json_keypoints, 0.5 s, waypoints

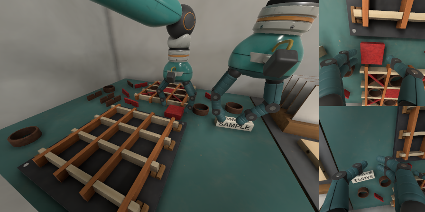R 419 -103 920, 2 9 -100, 25 96 9, 20, tips 0 -19 145, 12 18 147, -12 18 147. L 551 19 862, 1 -1 -100, 25 97 -1, 68, tips 0 43 145, 12 -42 147, -12 -42 147. Base. Head 10 30. Camera 197 15 1058, 85 15 -50, 17 -99 0
{"right": {"points": [416.4, -114.2, 1039.8, 414.1, -122.6, 918.5, 424.0, -84.1, 922.2], "thumb": [0.0, -19.0, 145.3], "index": [11.5, 18.0, 146.7], "middle": [-11.5, 18.0, 146.7]}, "left": {"points": [550.0, 20.4, 981.9, 561.5, 61.3, 861.4, 539.8, -23.9, 862.5], "thumb": [0.0, 43.1, 145.2], "index": [11.5, -42.1, 146.7], "middle": [-11.5, -41.7, 146.9]}, "base": [0.0, 0.0, 0.000], "head": [0.170, 0.525]}

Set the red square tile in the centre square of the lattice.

{"right": {"points": [416.4, -114.1, 1039.9, 414.1, -122.3, 918.6, 423.9, -84.2, 922.3], "thumb": [0.0, -19.1, 145.3], "index": [11.5, 18.1, 146.7], "middle": [-11.5, 18.1, 146.7]}, "left": {"points": [550.0, 20.5, 965.4, 561.6, 61.0, 844.8, 540.0, -23.5, 845.9], "thumb": [0.0, 41.3, 145.2], "index": [11.5, -40.3, 146.7], "middle": [-11.5, -39.9, 146.9]}, "base": [0.1, 0.1, 0.000]}
